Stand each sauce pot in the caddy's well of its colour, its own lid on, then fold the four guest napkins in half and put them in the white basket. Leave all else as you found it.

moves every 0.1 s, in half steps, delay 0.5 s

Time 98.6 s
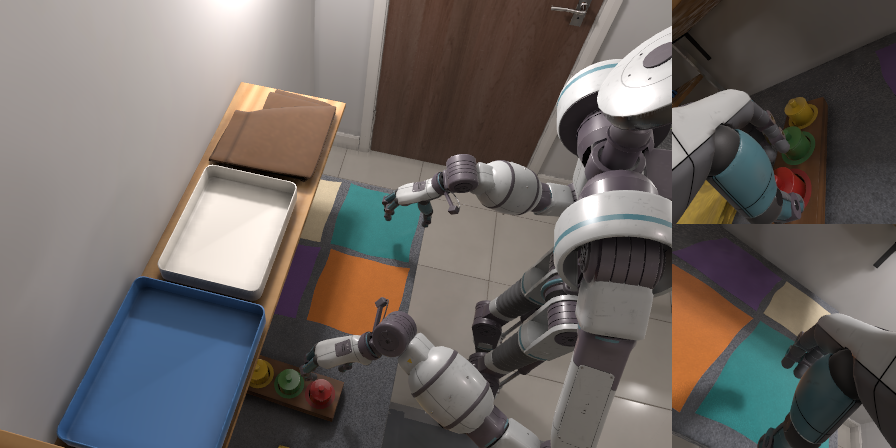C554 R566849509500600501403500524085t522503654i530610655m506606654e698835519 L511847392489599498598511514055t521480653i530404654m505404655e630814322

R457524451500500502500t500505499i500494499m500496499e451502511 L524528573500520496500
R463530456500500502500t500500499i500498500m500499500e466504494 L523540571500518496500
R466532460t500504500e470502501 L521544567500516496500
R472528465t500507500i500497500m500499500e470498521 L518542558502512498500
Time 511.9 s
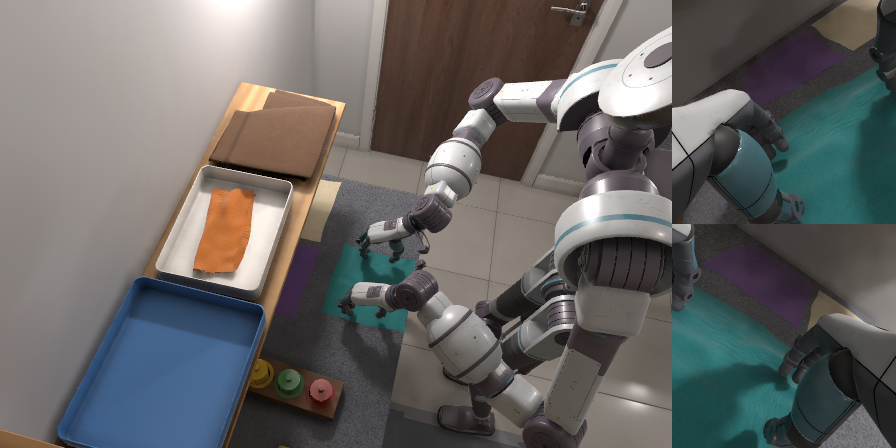C554 R547868488498600497403499523059t521518653i530598655m506598654e630800584 L536868442500600504597501477060t521482653i530402655m506402655e640832351

Rt500502501i500498500m500499501 Lt501497500i500502500m500502500
Rt500506501i500495500m500496501 L500506500t501494500i500505500m500505500
Rt500506500i500495500m500495500
Ri500494500m500495500 Li500505500m500505500
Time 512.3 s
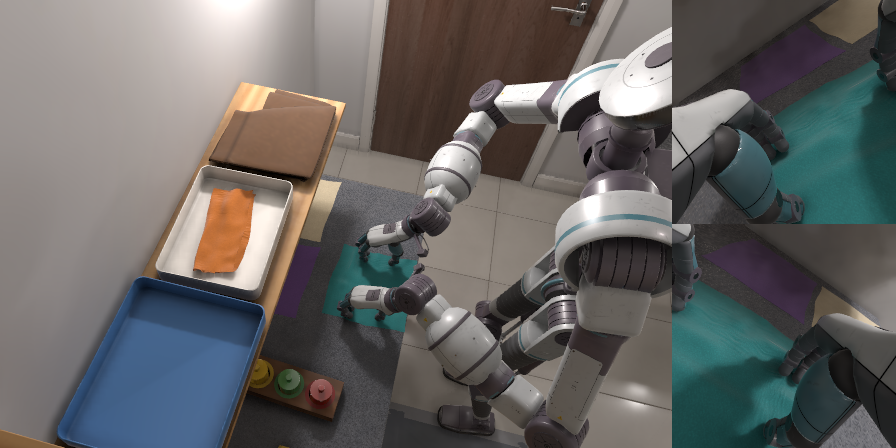C554 R547871488498600497403499523059t521518653i530598655m506598654e631801584 L536871442500600504597501477060t521482653i530402655m506402655e640832351

Rt501506500i500494500m500494500 Li500505500m500505500
Rt501500500i500494500m500495500 Li500505500m500505500
Ri500494500m500495500 Lt501500500i500505500m500505500
Ri500494500m500495500 Li500505500m500505500
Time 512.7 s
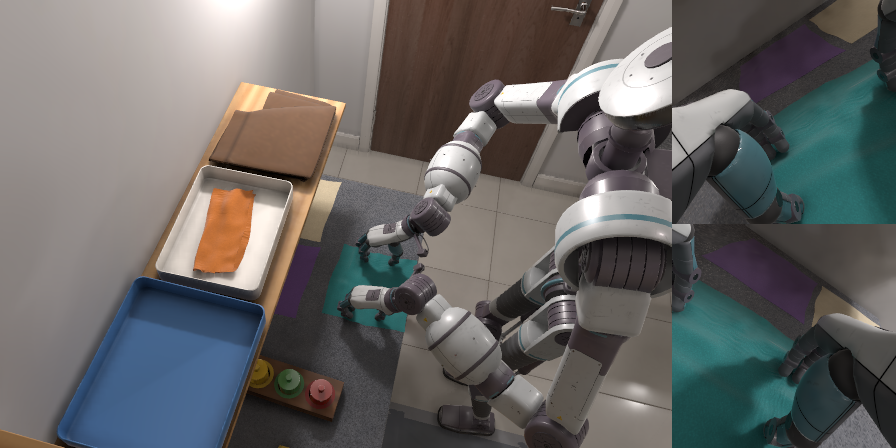C554 R547871488499600497403499523058t521519654i530596655m506598655e631801584 L536871442500600504597501477058t521481653i530404655m506403655e640832351

Ri500494500m500495500 Li500505500m500505500
Ri500494500m500495500 Li500505500m500505500
Ri500494500m500495500 Li500505500m500505500
Ri500494500m500495500 Li500505500m500505500
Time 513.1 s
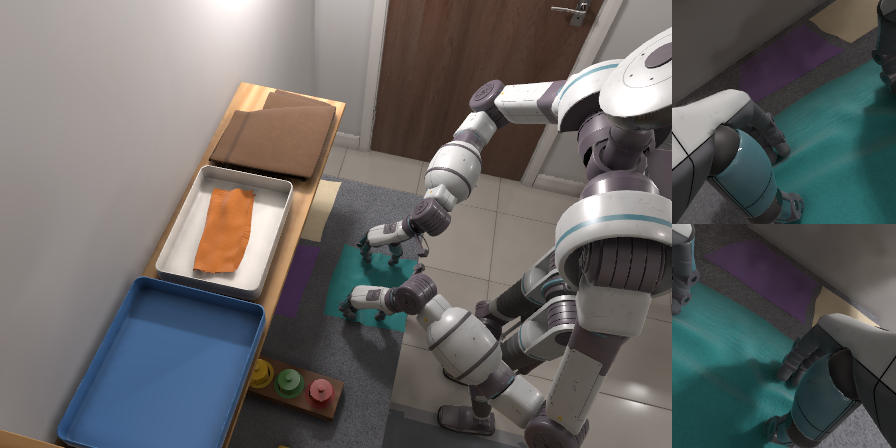C554 R548871488499600497403499523049t521520654i530588655m506592655e631801584 L537871441500600504597501477050t521480653i530410655m506409655e640832351

Ri500493500m500495500 Li500505500m500505500
Ri500493500m500495500 Li500505500m500505500
Rm500495500 Li500505500m500505500
Ri500498499m500495500 Li500505500m500505500
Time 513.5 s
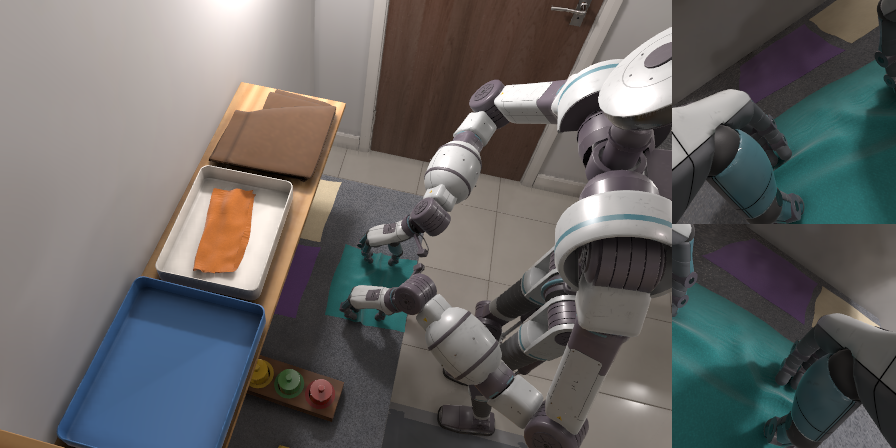C554 R547871488499600497403499523045t521519653i530581655m506587655e631801584 L536871442500600504597501477046t521481653i529417655m506414655e640832351

Rm500495500 Li500505500m500505500
Rm500495500 Li500506500m500505500
Rm500495500 Li500506500m500505500
Rm500495500 Li500506500m500505500
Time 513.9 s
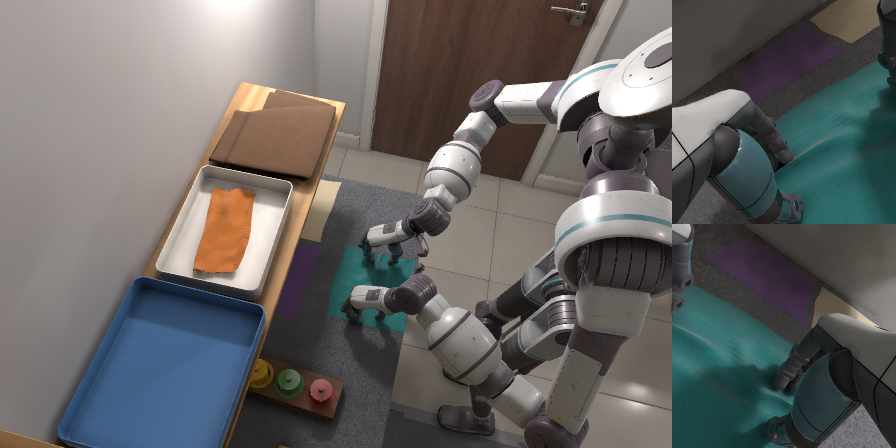C554 R547871488498600497403499523040t521519653i530576656m506582655e631801584 L536871442500600504597501477041t521481653i529422655m506419655e640832351

Rm500495500 Li500506500m500505500
Rm500495500 Li500506499m500505500
Rm500495500 Li500505499m500505500
Rm500494500 Lm500505500
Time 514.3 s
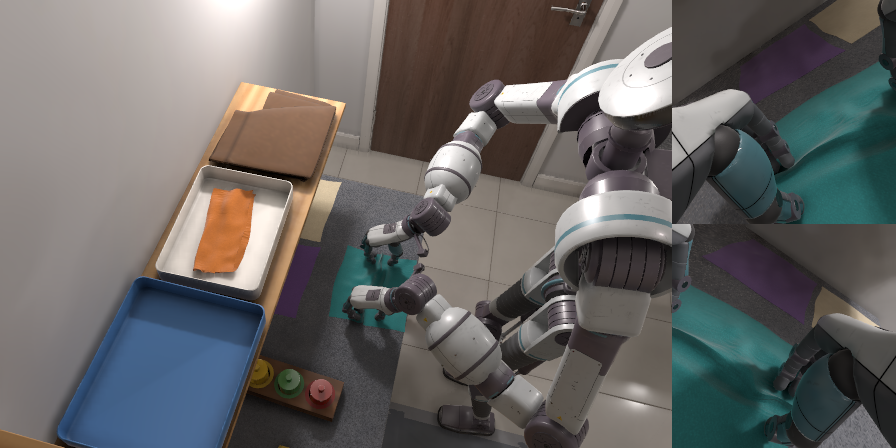C554 R547871488498600497403499523034t521521653i530574655m506576655e631801584 L536871442500600504597501477034t521481653i529429655m506425655e640832351

Rm500494500 Lm500505500
Rm500494500 Lm500505500
Rt500507500i500498500m500500499 Lt500491500m500501500
Rt501518498i500491497m500497498 Lt501480498i500508497m500503498
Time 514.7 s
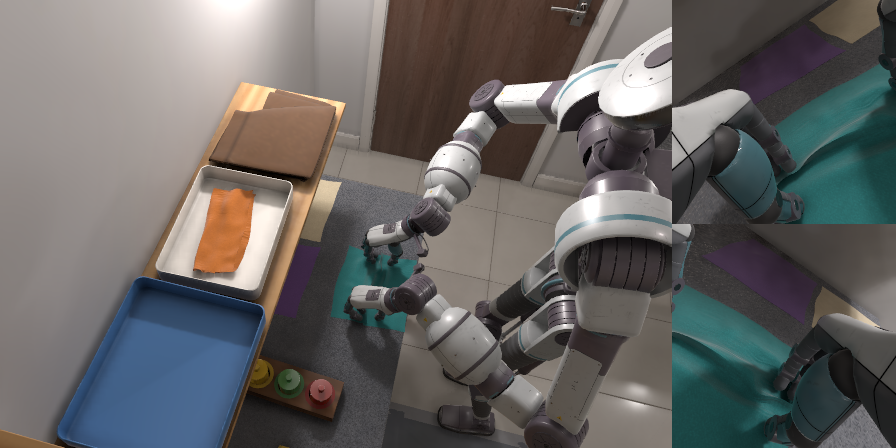C554 R547871488498600497403499523031t521520653i530574655m506570655e631801584 L536871442500600504597501477028t521482653i529436655m506430655e640832351

Rt502530494i499484494m500494496 Lt502468494i499515493m500507496
Rt503536490i499481492m501490495 Lt503463491i499519491m501510495
Rt503526492i499485495m501491497 Lt503474492m501509496
Li500511494m500506498
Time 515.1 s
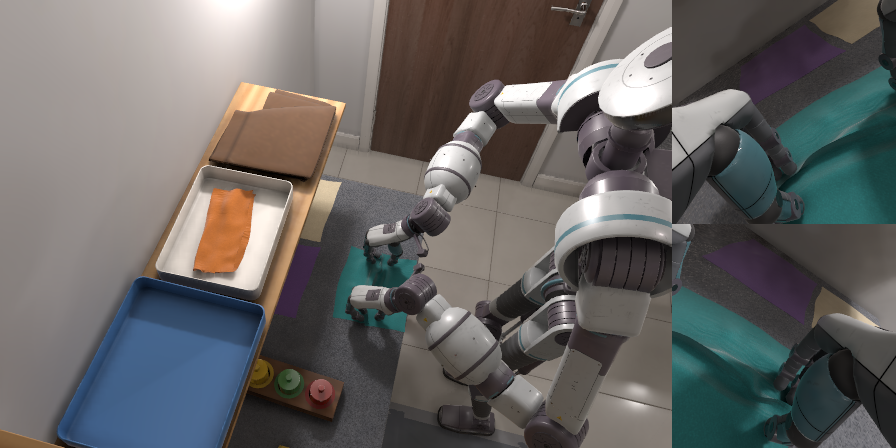C554 R547871488498600497403499523028t521520653i530574655m506563655e631801584 L536871442500600504597501477024t521482653i529439654m506436655e640832351

Rt502519494i500488496m500492497 Lt504479493
Rt502522493i500487495 Lt504478493
Rt502523492i500485494
Rt502524492i501484494 Lt503478493i498513494
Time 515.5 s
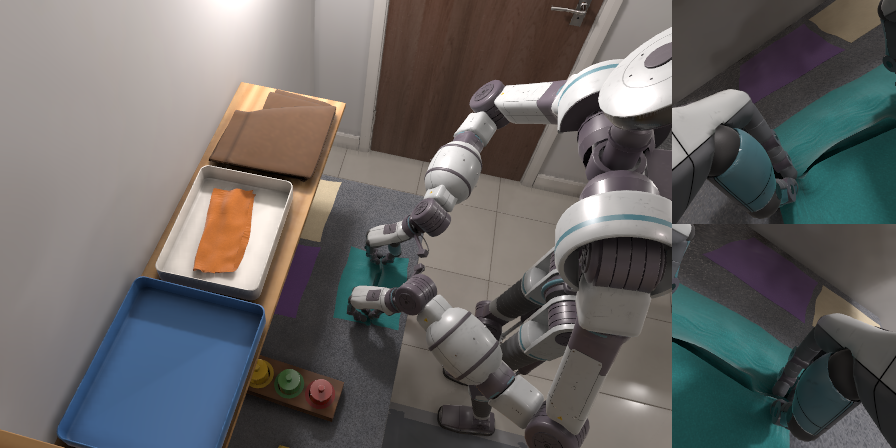C554 R548872488499600497403499523000t522542650i529561651m506559652e631801584 L536872442500600504597501477000t521460651i528448651m506443651e641832351

hold
Rt503525491i502484493 Lm501502499
Rt503526491i503484493 Lt504478492
hold
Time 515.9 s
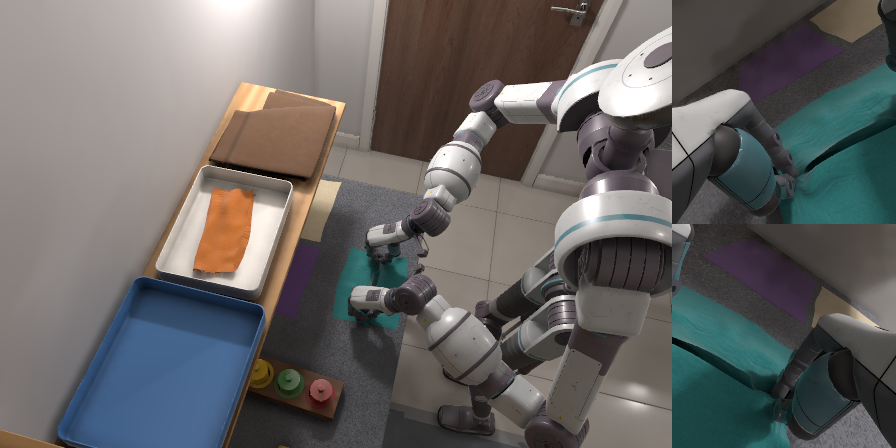C554 R547871488498600497403499523000t522542651i528560652m506557652e631801584 L536872442500600504597501477000t521457651i530446652m506447650e641832351

Ri502483493
R502504500t503527490 L500500500
R502500500 L500498500
R502494500i500483492 L500490500
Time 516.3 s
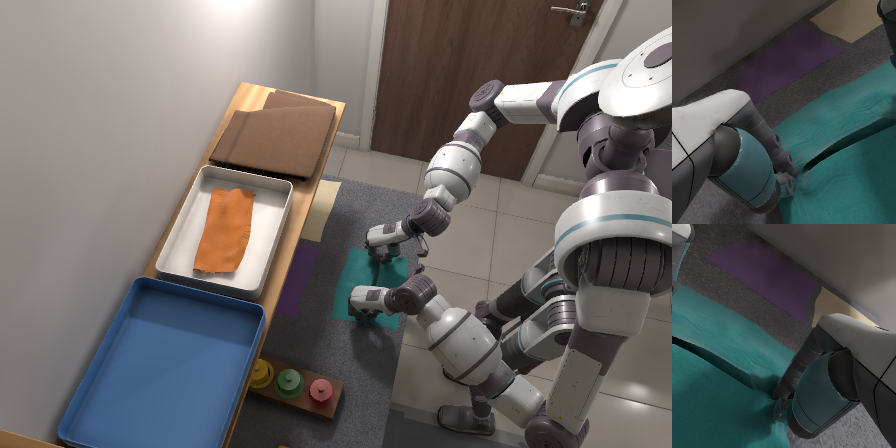C554 R547871488498600497403499523000t521541652i526559653m505556652e631801584 L536872442500600504597501477000t520457651i530445652m506447650e641832351

R500488500 L500484500
R500482500t503527490 L500480500
R502478498498500500500 L502478500
R502476498 L502478500
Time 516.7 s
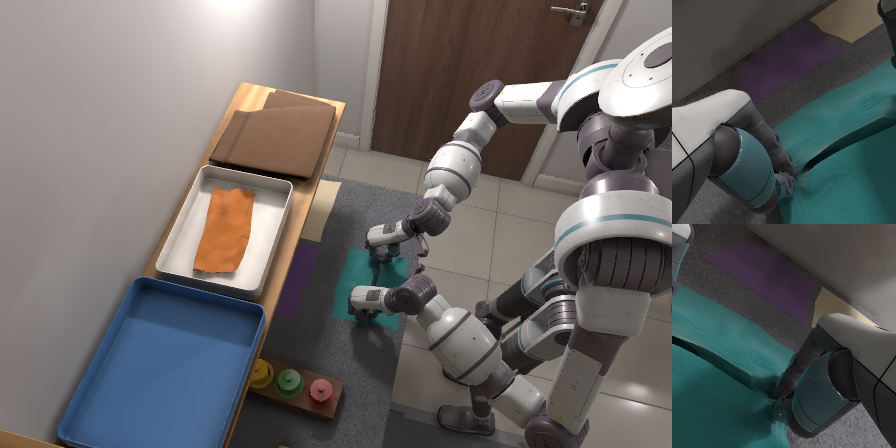C554 R547871488498600497403499523000t521541652i528558653m505556652e631801584 L536872442500600504597501477000t520456651i530445652m507447650e641832351

R500476500 L502478498e493498493
R500480500 L502480500502500500500e493496493
R502484500 L502484500i499510494m500499499
R502488498 L502488500
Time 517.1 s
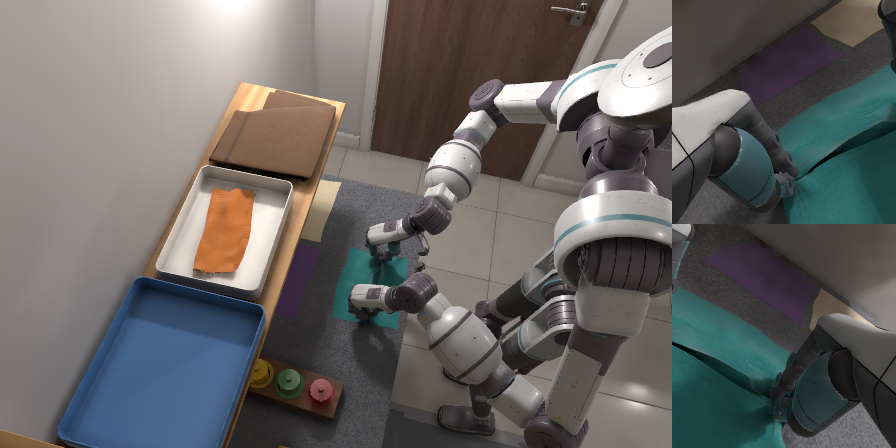C554 R547869488498600497403499523000t522542652i531558654m505556652e631800584 L536869442500600504597501477000t520457651i530445652m507447651e640832351

R502494498 L502494500t503482493i500508494m500498499
Lt503490496i502505497m499497501
L500500500t502498499i502501499m499496502
Lt500506501i500496501m499494503
